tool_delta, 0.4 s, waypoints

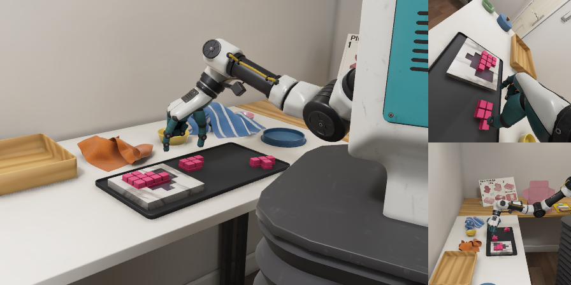R -61 399 1115, -6 99 12, -91 0 -42, 50, tips 15 2 124, 15 91 125, 6 44 74, -10 40 65, -21 39 59. Base. Camera 468, 1 33 94, 100 -3 0

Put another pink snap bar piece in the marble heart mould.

R490472525496493473501t500500500i500501500m500500500r500500499l500500499 B500501501
